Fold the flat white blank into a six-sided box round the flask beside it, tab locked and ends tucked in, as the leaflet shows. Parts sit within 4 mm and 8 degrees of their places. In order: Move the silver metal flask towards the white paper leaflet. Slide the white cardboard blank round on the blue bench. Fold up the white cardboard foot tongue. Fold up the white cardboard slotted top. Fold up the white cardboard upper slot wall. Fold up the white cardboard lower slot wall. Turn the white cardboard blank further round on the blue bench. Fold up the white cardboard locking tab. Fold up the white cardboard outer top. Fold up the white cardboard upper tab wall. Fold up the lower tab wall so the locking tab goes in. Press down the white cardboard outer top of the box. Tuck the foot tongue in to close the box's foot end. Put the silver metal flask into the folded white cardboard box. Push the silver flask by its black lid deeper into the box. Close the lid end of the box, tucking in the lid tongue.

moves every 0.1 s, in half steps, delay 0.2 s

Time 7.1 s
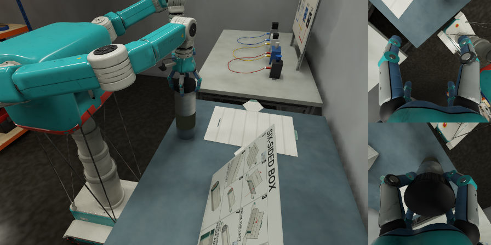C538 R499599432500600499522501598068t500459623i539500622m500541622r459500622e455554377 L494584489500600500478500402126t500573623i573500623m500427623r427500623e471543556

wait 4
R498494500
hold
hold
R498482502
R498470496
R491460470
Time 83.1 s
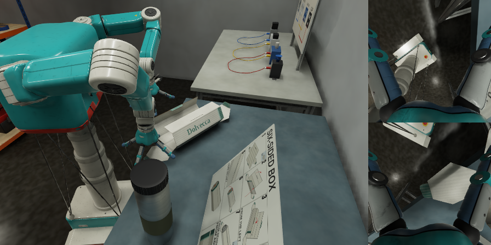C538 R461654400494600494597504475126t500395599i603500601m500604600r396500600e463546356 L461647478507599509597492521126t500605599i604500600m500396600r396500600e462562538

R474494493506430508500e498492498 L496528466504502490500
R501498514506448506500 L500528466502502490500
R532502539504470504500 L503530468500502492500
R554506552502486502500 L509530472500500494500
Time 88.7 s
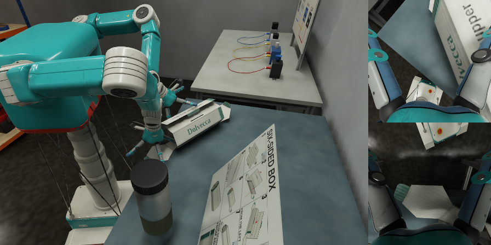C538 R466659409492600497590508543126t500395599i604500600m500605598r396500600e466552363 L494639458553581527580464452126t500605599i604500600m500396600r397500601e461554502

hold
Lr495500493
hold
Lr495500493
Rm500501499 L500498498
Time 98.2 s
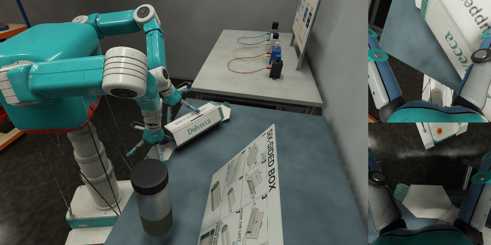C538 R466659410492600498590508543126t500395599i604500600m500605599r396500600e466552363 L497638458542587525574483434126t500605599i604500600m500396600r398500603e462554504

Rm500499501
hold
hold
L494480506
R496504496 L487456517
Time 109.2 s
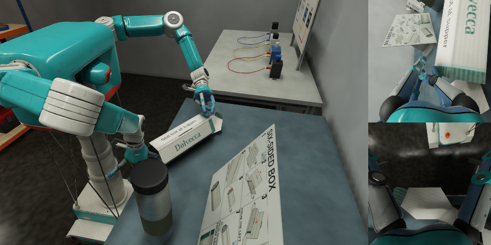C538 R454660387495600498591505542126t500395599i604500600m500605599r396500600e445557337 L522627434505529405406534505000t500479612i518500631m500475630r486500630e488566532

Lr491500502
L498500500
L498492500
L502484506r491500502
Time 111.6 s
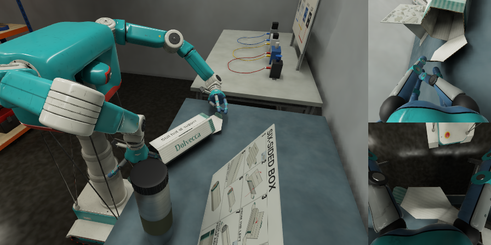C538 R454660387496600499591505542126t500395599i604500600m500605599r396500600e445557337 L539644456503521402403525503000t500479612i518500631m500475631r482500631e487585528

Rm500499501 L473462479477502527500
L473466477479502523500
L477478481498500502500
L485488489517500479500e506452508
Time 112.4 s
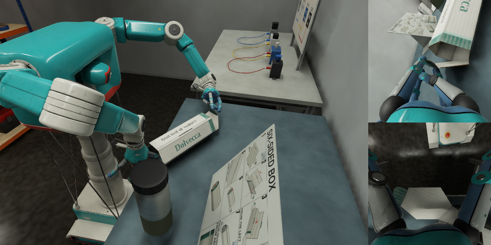C538 R454660387495600498591505542126t500395599i604500600m500605599r396500600e445557337 L531635449502517402402520502000t500479612i518500631m500475631r482500631e488577532

L494508494
L494514494498500502500i498500499
L492514492496500504500
L490510490i496500499m500503499
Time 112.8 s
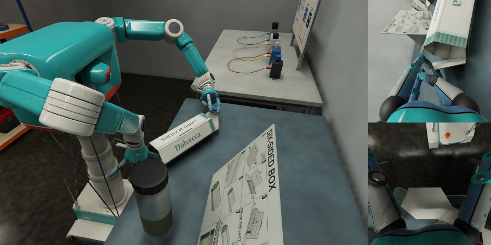C538 R454660387495600498591505542126t500395599i604500600m500605599r396500600e445557337 L529637448503522403403526503000t500479612i521500631m500475631r482500631e488575532

L485502489504500496500
L483494487510500490500m500504499
Li496500499m500504499r499500500
Rm500498503 L496496498
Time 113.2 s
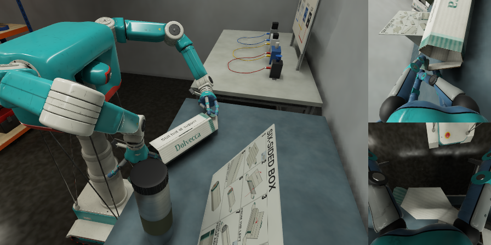C538 R454660387495600498591505542126t500395599i604500600m500605599r396500600e445557337 L527639445503523403404527503000t500479612i519500631m500475630r482500631e488577532

Li496500499
Li495500499r501500500
hold
hold
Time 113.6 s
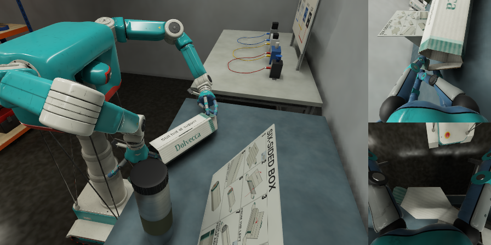C538 R454660387496600498591505542126t500395599i604500600m500605599r396500600e445557337 L526639445504524403404529504000t500479612i518500630m500476630r481500631e488575532

Li498500500
Rm500499501 Lr501500499
hold
L498496496502500498500i499500500
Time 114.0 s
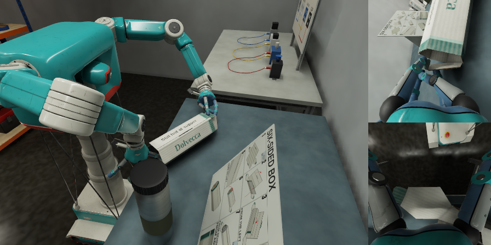C538 R454660387496600499591505542126t500395599i604500600m500605599r396500600e445557337 L526639445504525403404529504000t500479612i517500631m500476630r482500631e488575532

L496492492
L494492492i501500500r502500499
L492494492498500502500i499500500
L494496494492500506500
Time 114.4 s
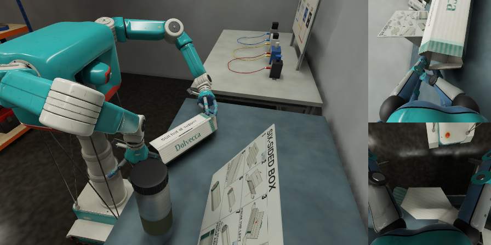C538 R454660387495600498591505542126t500395599i604500600m500605599r396500600e445557337 L526638444504525403405530504000t500479612i518500631m500476630r481500630e488574532

L496496496489500513500r504500500
L498492498491500512500
L498486498r503500500
L498482500i499500499r502500500
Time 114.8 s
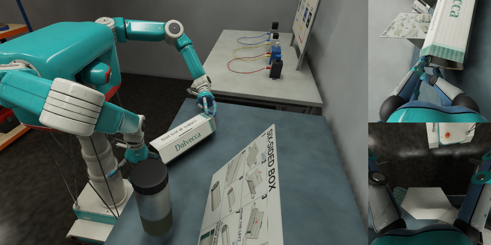C538 R454660387495600498591505542126t500395599i604500600m500605599r396500600e445557337 L525637443502520402403524502000t500479612i517500631m500476630r482500631e488576532

L498484500498500500500i503500500
L496490498494500504500i503500500r500500499
L494496494490500510500i502500500r499500500
Rm500498503 L490498492492500508500r499500500
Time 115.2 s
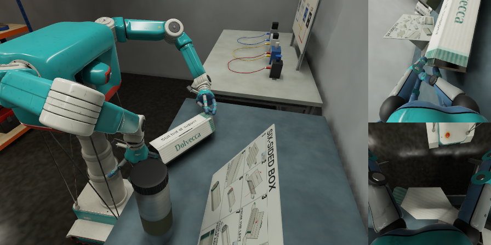C538 R454660387495600498591505542126t500395599i604500600m500605599r396500600e445557337 L524635443502518402402522502000t500479612i517500630m500476630r483500631e488574533

L488498491496500504500
L492498492
hold
L498496498
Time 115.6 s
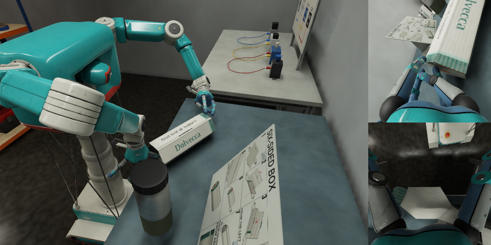C538 R454660387496600498591505542126t500395599i604500600m500605599r396500600e445557337 L523634441502514401401517501000t500479612i518500630m500476630r482500631e487576533

Rm500499501 L506496506
L523492519
L540486536
L536484532
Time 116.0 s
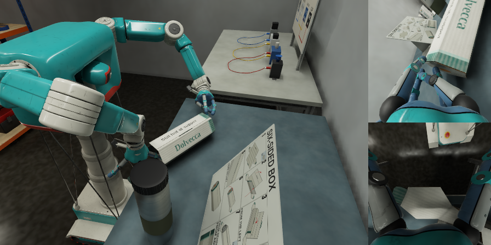C538 R454660387496600498591505542126t500395599i604500600m500605599r396500600e445557337 L524634442501514401401517501000t500479612i518500630m500476630r482500631e487576533

L517492515
hold
L500498500
hold
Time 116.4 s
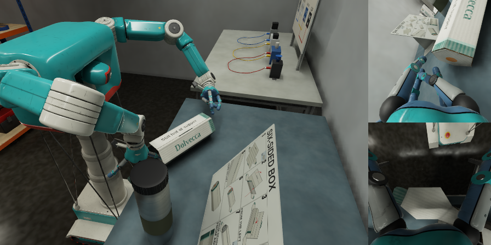C538 R454660387495600498591505542126t500395599i604500600m500605599r396500600e445557337 L530632447501514401401517501000t500479612i518500630m500476630r482500631e487575533

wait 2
L498498500
Le497514512
Le493526522
Rm500498503 Le493524520
R496500500t500503504i495500505m500495506r505500505 L502490504502498502500e493512522
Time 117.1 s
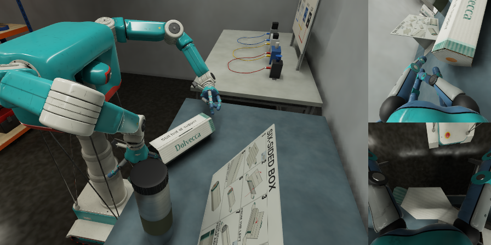C538 R454660387495600498591505542126t500395599i604500600m500605599r396500600e446557337 L530632447501514401401517501000t500479612i518500630m500476630r482500631e487576534

R496480498t500511510i488500511m500489511r512500511 L511464514508488506500
R494464498t500511510i490500509m500488511r510500509 L515440525514474509500
R490462494t500509506i495500503m500487510r505500503 L507440526521460513500
R479464485t500502501i501500498m500488508r499500498 L495456518525452515500
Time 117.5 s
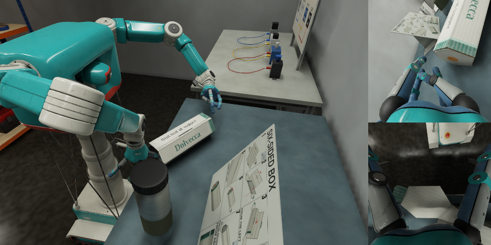C538 R454658387495600498590506542126t500399604i598500607m500602602r402500607e445555336 L531630449505517402401515498000t500479612i518500630m500476630r482500631e486577540

R460458466t500503501i503500496m500489507r497500496 L491468512525452517500
R446448450t500507505i514500486m500490507r485500486 L490472510525456517500e470546553
R450428456t500507506m500488508 L491472514527454517500e478558533
R465406472t500512509m500488507 L495468516529450515500
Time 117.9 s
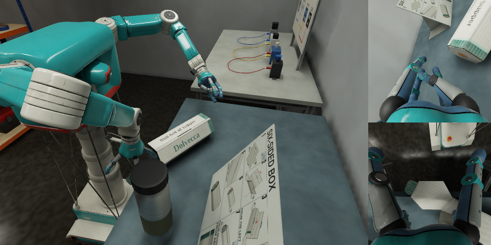C538 R449650383493600497590508542126t500407610i590500614m500586615r410500614e440549332 L532620453533534412406507467000t500479612i518500630m500476630r482500631e480569554

R485386489500508500500t500513508i507500492m500487504 L497464516529448515500
R504374504500516500500t500514507m500487502e438426495 L497466514529448517500
R519370519498530500500t500511504m500494501e455428512 L497468514529446517500
R529374531496546498500t500509502m500496500e473438523 L497470518529448517500
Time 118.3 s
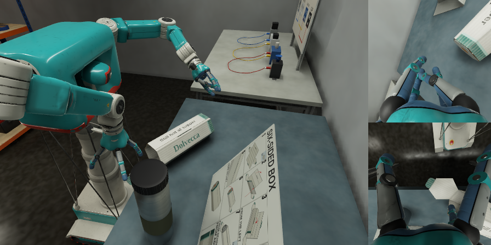C538 R442631376493600497591507540126t500420619i601500604m500573623r398500602e423536323 L531614457555555437422506437000t500479612i518500630m500476630r482500631e478576557

R547384530498558496500t500504501i501500499m500496501r499500500e485448527 L500478538529466521500
R567394519498562496500t500507503i492500508m500481502r509500509e497458530 L503488564525488525500
R590422500498562496500t500501500i498500502m500500499r503500503e513476529 L506506588515518525500
R613450483498558496500t500502499i491500507m500504499r511500508e531492529 L508520596503542526500
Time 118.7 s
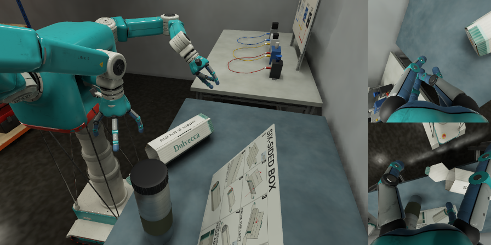C538 R449604381494600498599506510118t500433624i602500603m500564623r398500602e416522327 L531608462562573471447512416000t500479612i518500630m500476630r482500631e483568548

R623466472500556498500r507500504e544500532 L511526598497554524500
R623470468500554496500i493500504r507500504e550504536 L512524594495556522500
R621470468498554494500i491500505r509500506e552508540 L510524592495554520500
R621470468498556494500i490500506r511500507e558512547 L510524594495554520500
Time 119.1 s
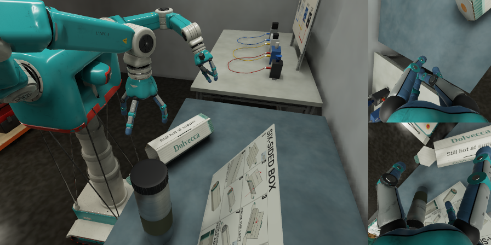C538 R472591378495600500594505466113t500436624i593500611m500562624r408500611e422519334 L532613482539585464426505433000t500479612i518500630m500476630r482500631e475565563

R621470470498554496500i489500507r512500508e563518555 L505516566495542516500
R619468470498552496500i488500508r513500508e567526561 L501504526
R601472473500546494500i489500506r512500505e563532557
R577478480500536494500i488500504r513500503e550532552
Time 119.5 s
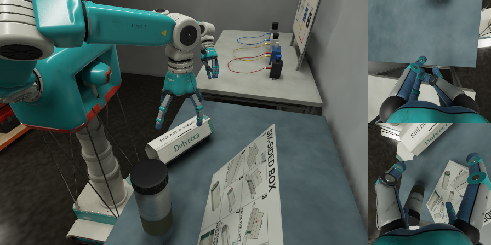C538 R498585372497600500572502431114t500436623i582500617m500564623r419500618e434521344 L534618500511586451407491464000t500479612i518500630m500476630r482500631e471568569

R561482485498528496500t500503500i491500502m500496501r508500502 L496498500
R555482487498526496500t500516501i480500505m500477501r519500505
R549484488500522496500t500499500i497500500m500501500r503500500
R528490493500514498500t500501501i491500502m500494501r509500501
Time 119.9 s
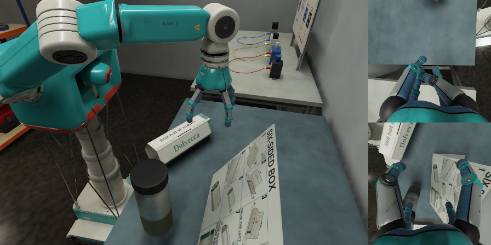C538 R517581367499600500549501413113t500436623i568500623m500563624r433500624e446529356 L534618500509587451407490465000t500479612i518500630m500476630r482500631e471569569

R508494498t500492499i504500497m500512498r495500497
Rr495500498
Rt500496499
hold
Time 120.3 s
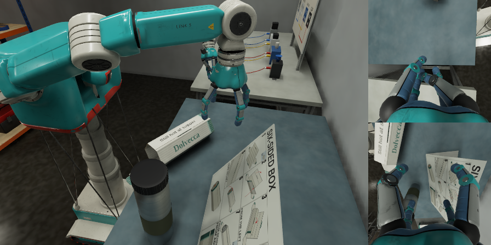C538 R524579365499600501539501408103t500440624i560500625m500556625r442500625e453536364 L534618500509587451407490465000t500479612i518500630m500476630r482500631e471569569

Ri501500500
hold
hold
R498496500
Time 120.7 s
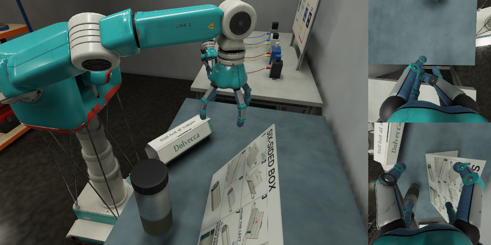C538 R524579365500600500539501408114t500436623i564500623m500563623r436500623e452535364 L534618500509587451407490465000t500479612i518500630m500476630r482500631e471569569

hold
hold
B500500499
B498500490
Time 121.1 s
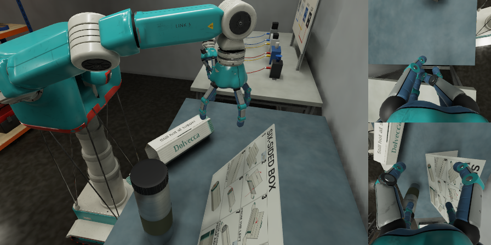C538 R524579365500600500539501408114t500436623i564500623m500564623r436500623e452535364 L534618500509587451407490465000t500479612i518500630m500476630r482500631e471569569

B495500474
R494494498 L496496498 B492500457
R494494496 B489499445
L500498498500502500500 B487497437
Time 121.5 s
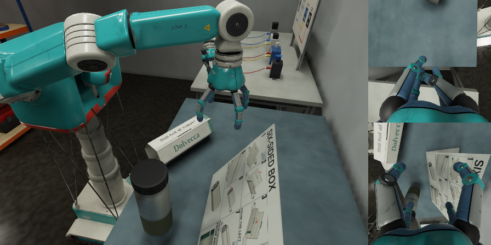C538 R521580362500600500536501407114t500436623i564500623m500564623r436500623e449535362 L535618496507587450406490469000t500479612i518500630m500476630r482500631e474569567

R498500500 B487495430
L500498498 B488493428
R498496498 B489491433
B491489443
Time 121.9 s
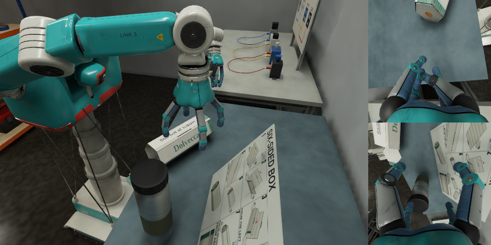C538 R500579345500600500522500402114t500436623i564500623m500564623r436500623e429535356 L535618475499586450402490485000t500479612i518500630m500476630r482500631e486569554

R500496502 B495487457
R502498500 B498485476
L500498500
R500496508 L498496508
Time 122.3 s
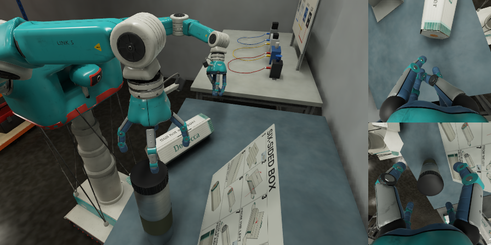C538 R480579332500600500508500400114t500436623i564500623m500564623r436500623e412535353 L534618457492587450400490498000t500479612i518500630m500476630r482500631e497569541

hold
hold
L500498500500498500500
L500498500
